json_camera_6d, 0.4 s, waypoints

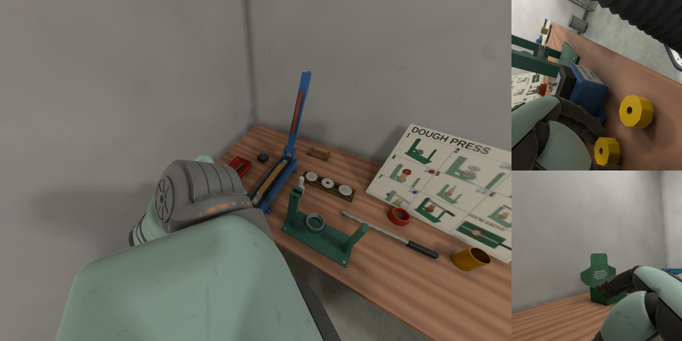R 531 469 137, 41 -30 86, 86 -20 -47, 81, tips 13 -10 103, 18 89 104, 3 90 105. L -72 100 759, 26 40 88, -83 -37 41, 35, tips 13 -16 104, 18 -64 105, 4 -63 105. Base. Head 68 46. Camera 643, -7 -67 -74
{"right": {"position": [0.531, 0.469, 0.137], "rotation": [-0.317, -0.933, -0.170, 0.857, -0.205, -0.473], "gripper": 0.081, "thumb": [0.013, -0.010, 0.103], "index": [0.018, 0.089, 0.104], "middle": [0.003, 0.090, 0.105]}, "left": {"position": [-0.072, 0.100, 0.759], "rotation": [-0.488, 0.841, -0.234, -0.832, -0.368, 0.414], "gripper": 0.035, "thumb": [0.013, -0.016, 0.104], "index": [0.018, -0.064, 0.105], "middle": [0.004, -0.063, 0.105]}, "base": [0.000, 0.000, 0.000], "head": [1.194, 0.808]}

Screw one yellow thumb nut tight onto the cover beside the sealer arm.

{"right": {"position": [0.531, 0.468, 0.137], "rotation": [-0.317, -0.933, -0.171, 0.857, -0.204, -0.474], "gripper": 0.081, "thumb": [0.013, -0.010, 0.103], "index": [0.018, 0.089, 0.104], "middle": [0.003, 0.090, 0.105]}, "left": {"position": [-0.072, 0.101, 0.760], "rotation": [-0.489, 0.840, -0.234, -0.833, -0.371, 0.411], "gripper": 0.022, "thumb": [0.013, -0.021, 0.104], "index": [0.018, -0.056, 0.105], "middle": [0.003, -0.055, 0.105]}, "base": [0.000, 0.000, 0.000], "head": [1.192, 0.808]}
